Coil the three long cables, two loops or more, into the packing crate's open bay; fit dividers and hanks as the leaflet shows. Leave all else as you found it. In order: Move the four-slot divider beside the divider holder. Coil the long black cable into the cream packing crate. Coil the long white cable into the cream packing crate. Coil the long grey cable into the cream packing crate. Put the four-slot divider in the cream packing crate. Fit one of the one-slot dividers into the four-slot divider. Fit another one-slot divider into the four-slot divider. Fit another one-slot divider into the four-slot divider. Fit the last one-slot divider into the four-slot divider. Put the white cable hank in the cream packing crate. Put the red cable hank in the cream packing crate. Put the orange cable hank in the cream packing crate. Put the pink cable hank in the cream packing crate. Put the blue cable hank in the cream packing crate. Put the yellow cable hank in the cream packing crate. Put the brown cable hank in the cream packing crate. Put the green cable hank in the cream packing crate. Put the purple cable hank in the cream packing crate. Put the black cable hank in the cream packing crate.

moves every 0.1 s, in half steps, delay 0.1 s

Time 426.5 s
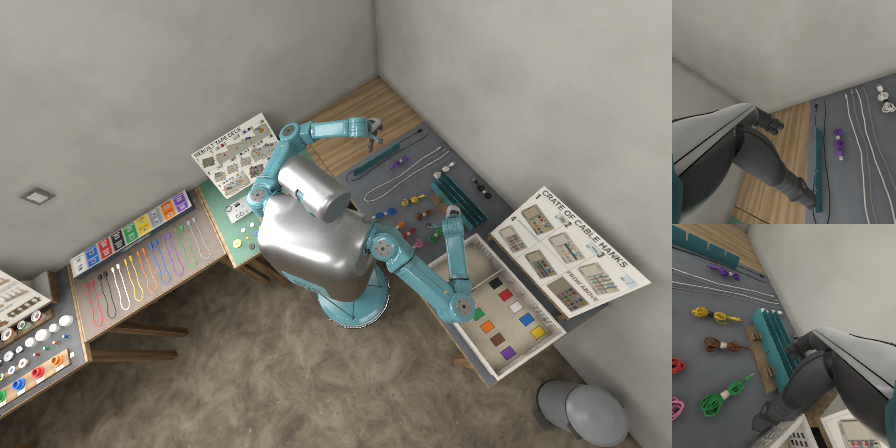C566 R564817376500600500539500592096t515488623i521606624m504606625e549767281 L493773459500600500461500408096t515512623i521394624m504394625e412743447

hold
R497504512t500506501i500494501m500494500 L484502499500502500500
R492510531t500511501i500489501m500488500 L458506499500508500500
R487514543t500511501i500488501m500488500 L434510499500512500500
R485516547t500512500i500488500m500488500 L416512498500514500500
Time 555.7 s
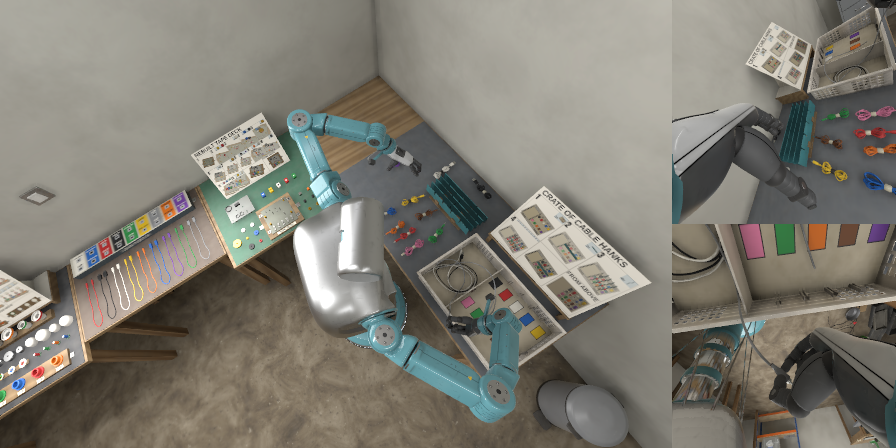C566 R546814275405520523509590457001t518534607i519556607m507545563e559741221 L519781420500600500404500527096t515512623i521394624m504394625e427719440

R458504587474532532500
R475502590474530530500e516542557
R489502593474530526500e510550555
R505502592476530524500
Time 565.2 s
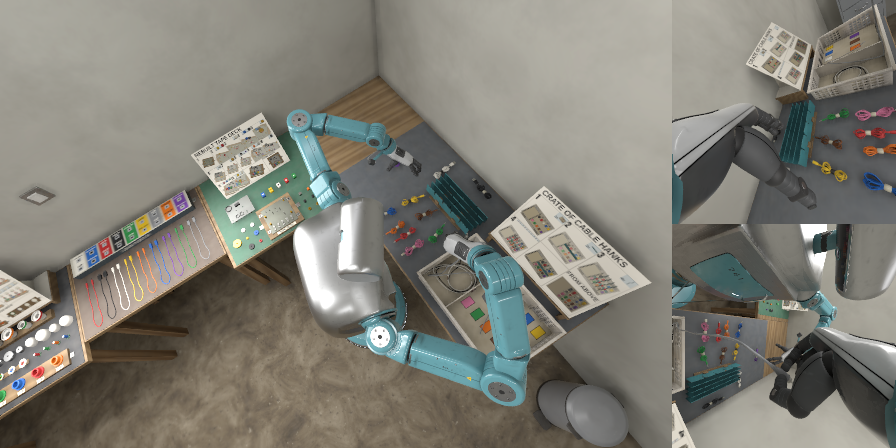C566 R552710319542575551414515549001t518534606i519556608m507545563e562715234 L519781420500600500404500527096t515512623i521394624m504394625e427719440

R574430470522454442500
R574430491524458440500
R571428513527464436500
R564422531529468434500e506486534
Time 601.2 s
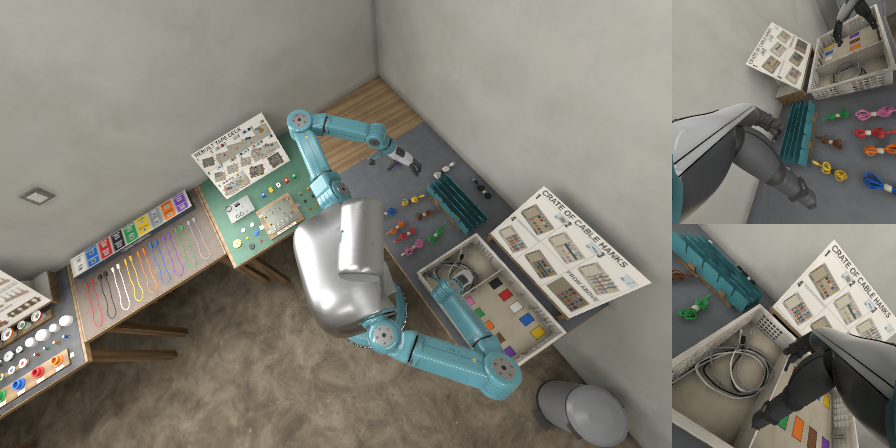C566 R564815310500600500585500552096t516490624i520603625m504598626e565738233 L519781421500600500404500527096t515512623i521394624m504394625e427719440

hold
hold
B500500503
B500500508
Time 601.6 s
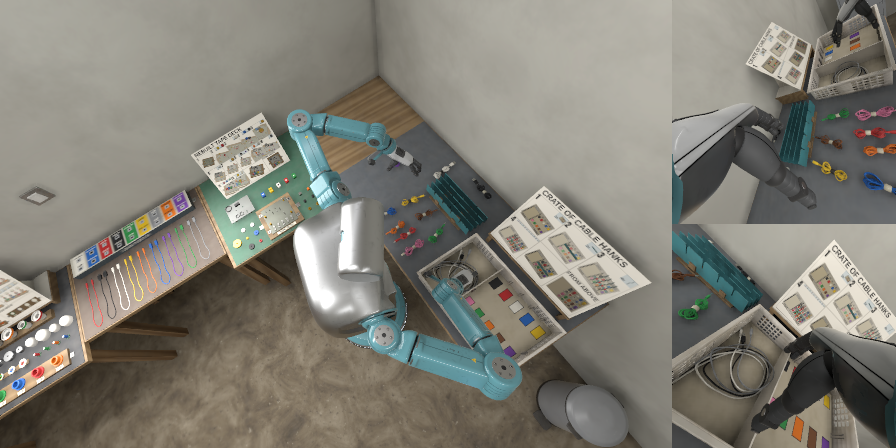C566 R564815310500600500585500552096t515488623i521606624m504606625e565738233 L519781421500600500404500527096t515512623i521394624m504394625e427719440

B499499515
B499498523
B499498530
B499498537
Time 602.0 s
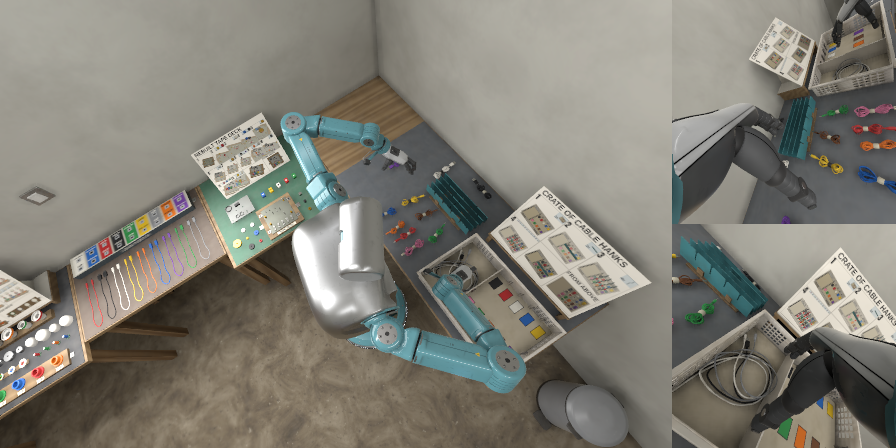C566 R564815315500600500582500557096t515488623i521606624m504606625e568738237 L513781423500600500402500522096t515512623i521394624m504394625e421719438

B499497544
B498496550
B498496555
B498496560
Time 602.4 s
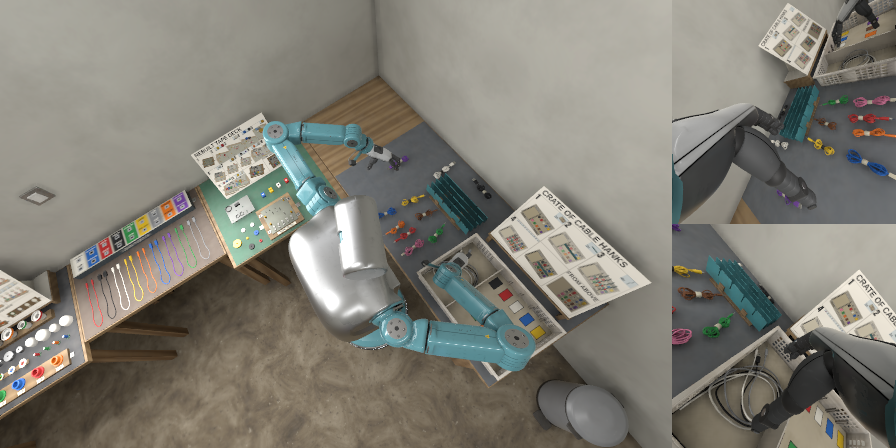C566 R562815326500600500575500566096t515488623i521606624m504606625e577738250 L499781427500600500401500510096t515512623i521394624m504394625e404719430

B498496565
B498496570
B497495574
B497495577
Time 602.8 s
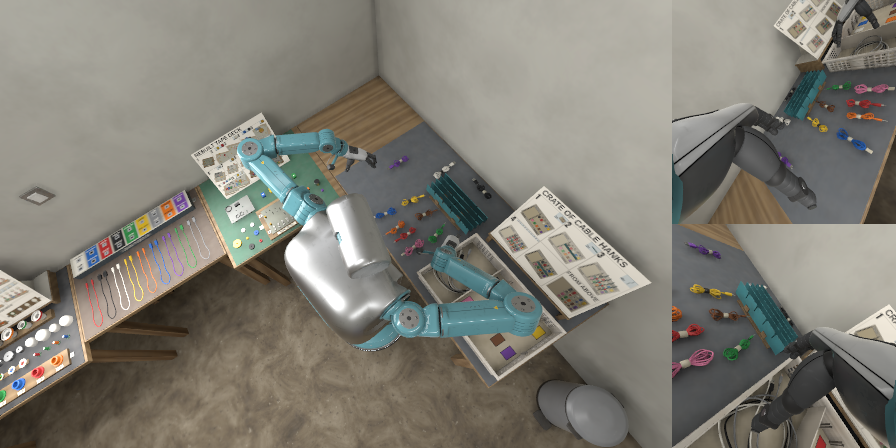C566 R557815344500600500560500580096t515488623i521606624m504606625e586738272 L475781430500600500400500490096t515512623i521394624m504394625e382719414

B497495579
B498494580
B498494581
B497494582
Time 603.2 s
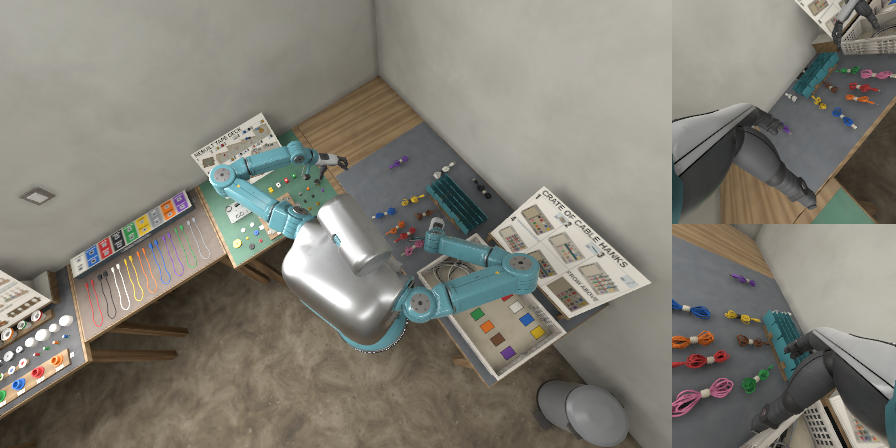C566 R545815365500600500536500593096t515488623i521606624m504606625e592738300 L442781425501600500407501464096t515512623i521394624m504394625e359719389

B497495582
B497495581
B497495580
B498495578
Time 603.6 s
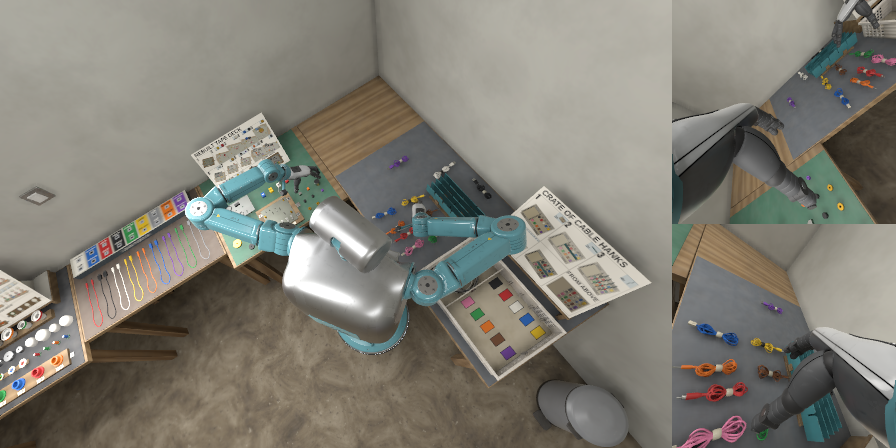C566 R531815379500600500515500599096t515488623i521606624m504606625e590738330 L417781416500600500417501444096t515512623i521394624m504394625e343719358

B498495575
B498495571
B497495567
B497496562
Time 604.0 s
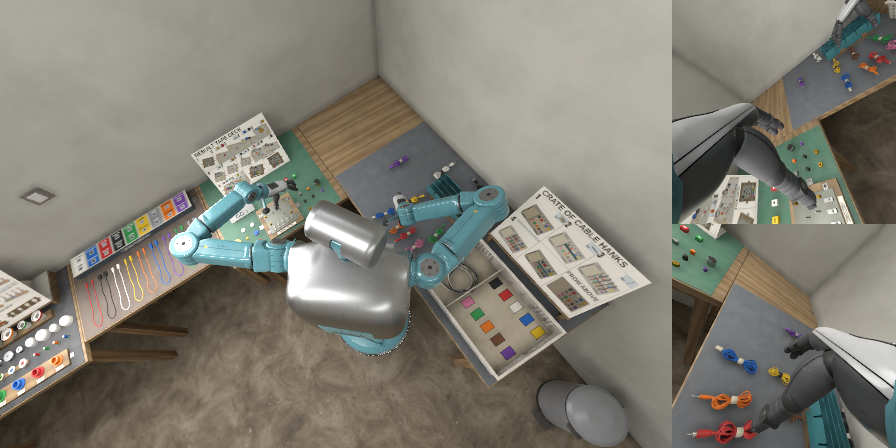C566 R511815392500600500489500599096t515488623i521606624m504606625e582738357 L392781398500600500434501425096t515512623i521394624m504394625e335719326

B498496557
B499496552
B499497546
B499498539
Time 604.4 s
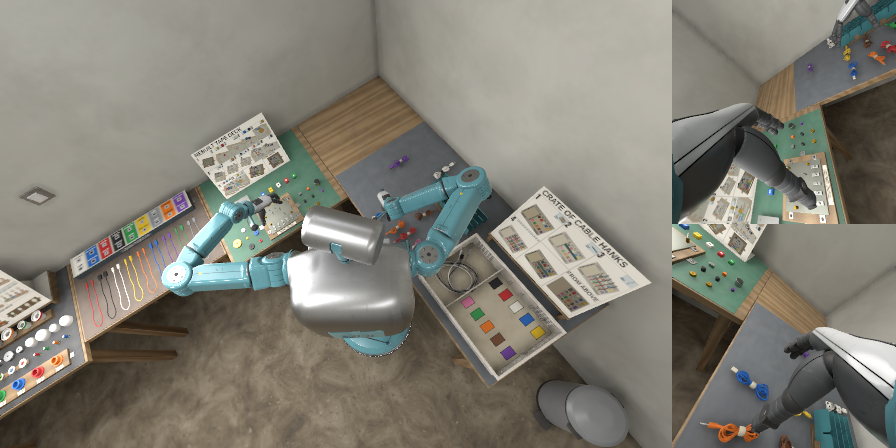C566 R498815396500600500474500597096t515488623i521606624m504606625e572738375 L379781384500600500447501415096t515512623i521394624m504394625e335719301

B499498532
B499498525
B499499519
B499499511
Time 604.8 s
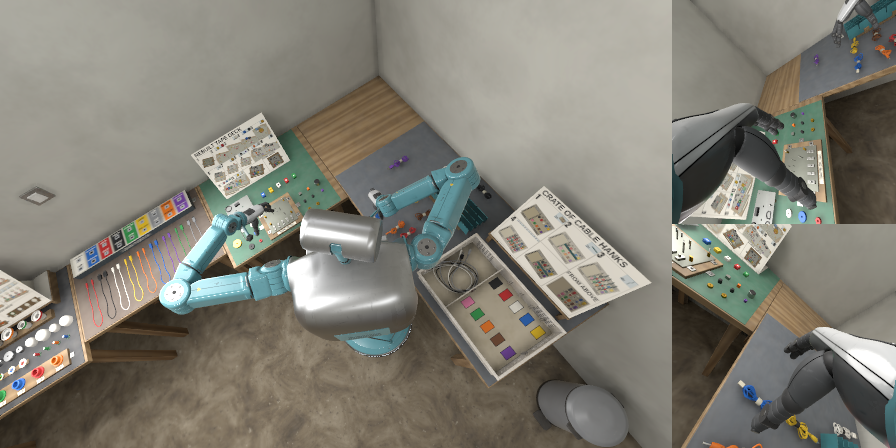C566 R488815398500600500464500593096t515488623i521606624m504606625e565738385 L372781373500600500456500410096t515512623i521394624m504394625e336719287

hold
hold
hold
hold
